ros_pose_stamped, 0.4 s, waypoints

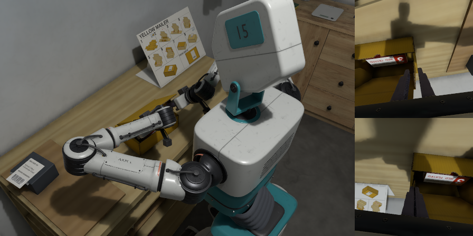R 472 -104 126, 70 0 -72, 2 100 3, 2. L 454 110 143, 68 -1 -74, 0 100 -1, 24. Base. Camera -229 599 1025, 49 -52 -70, -73 -69 0
right_pose: {position: {x: 0.4718, y: -0.1039, z: 0.1255}, orientation: {x: 0.015, y: 0.926, z: 0.008, w: 0.377}}
right_gripper: {position: 0.0019}
left_pose: {position: {x: 0.4542, y: 0.1098, z: 0.1430}, orientation: {x: -0.003, y: 0.932, z: -0.006, w: 0.363}}
left_gripper: {position: 0.0241}
base: {forward: 0.0000, left: 0.0000, turn_left: 0.000}

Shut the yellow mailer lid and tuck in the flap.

right_pose: {position: {x: 0.4715, y: -0.1043, z: 0.1229}, orientation: {x: 0.015, y: 0.929, z: 0.008, w: 0.370}}
right_gripper: {position: 0.0000}
left_pose: {position: {x: 0.4559, y: 0.1420, z: 0.2038}, orientation: {x: -0.008, y: 0.965, z: -0.053, w: 0.256}}
left_gripper: {position: 0.0040}
